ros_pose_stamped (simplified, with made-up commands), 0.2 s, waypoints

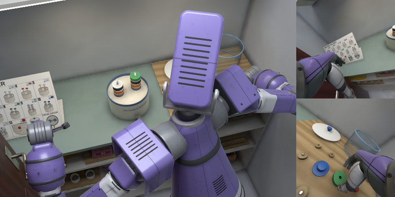R 262 -554 63, 0 0 -100, 91 -41 0, 56, tips 15 11 125, 24 82 125, 6 82 126, -10 40 66. L 392 376 312, 0 0 -100, -100 0 0, 96, tips 15 12 123, 21 -106 124, 4 -106 125, -13 -107 122. Base. Camera -337 417 1307, 51 -36 -78, -61 -80 -3
right_pose: {position: {x: 0.2618, y: -0.5540, z: 0.0631}, orientation: {x: -0.839, y: -0.545, z: 0.002, w: 0.002}}
right_gripper: {position: 0.0558}
right_thumb: {thumb_x: 0.0151, thumb_y: 0.0113, thumb_z: 0.1247}
right_index: {index_x: 0.0237, index_y: 0.0818, index_z: 0.1253}
right_middle: {middle_x: 0.0063, middle_y: 0.0824, middle_z: 0.1255}
right_ring: {ring_x: -0.0101, ring_y: 0.0402, ring_z: 0.0663}
left_pose: {position: {x: 0.3921, y: 0.3760, z: 0.3118}, orientation: {x: 0.707, y: -0.707, z: 0.000, w: 0.000}}
left_gripper: {position: 0.0960}
left_thumb: {thumb_x: 0.0150, thumb_y: 0.0120, thumb_z: 0.1231}
left_index: {index_x: 0.0211, index_y: -0.1056, index_z: 0.1242}
left_middle: {middle_x: 0.0040, middle_y: -0.1062, middle_z: 0.1253}
left_ring: {ring_x: -0.0126, ring_y: -0.1069, ring_z: 0.1215}
base: {forward: 0.0000, left: 0.0000, turn_left: 0.000}

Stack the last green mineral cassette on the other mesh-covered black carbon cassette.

right_pose: {position: {x: 0.2625, y: -0.5533, z: 0.0471}, orientation: {x: -0.839, y: -0.545, z: 0.001, w: 0.001}}
right_thumb: {thumb_x: 0.0152, thumb_y: 0.0113, thumb_z: 0.1247}
right_index: {index_x: 0.0236, index_y: 0.0821, index_z: 0.1253}
right_middle: {middle_x: 0.0062, middle_y: 0.0818, middle_z: 0.1255}
right_ring: {ring_x: -0.0099, ring_y: 0.0398, ring_z: 0.0663}
left_pose: {position: {x: 0.3922, y: 0.3760, z: 0.3116}, orientation: {x: 0.707, y: -0.707, z: 0.000, w: 0.000}}
